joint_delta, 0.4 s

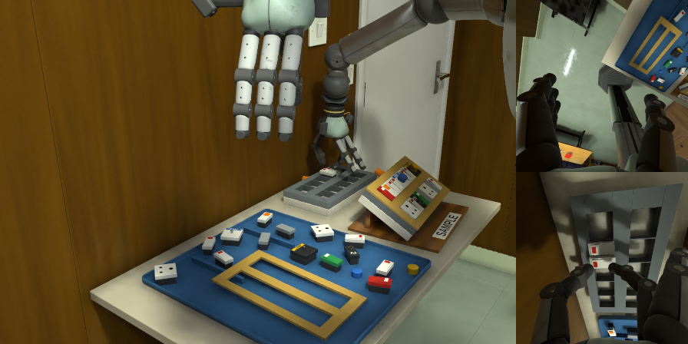R joints 87 68 -122 67 -54 10 -64, 486 -624 82, 6 -3 -100, -92 40 -7, 21, tips 0 -22 144, 23 99 133, 0 17 146, -23 99 133. L joints -26 136 50 124 -74 40 -110, 418 245 456, 0 0 -100, 0 -100 0, 126, tips 0 76 145, 23 -74 147, 0 -74 147, -23 -74 147. Torso joints 891. Base. Camera 279 813 598, 27 -90 -35, -96 -28 -2

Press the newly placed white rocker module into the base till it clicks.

R497502500502504498501496t500503501i500504496m500498501r500504496 B500500500
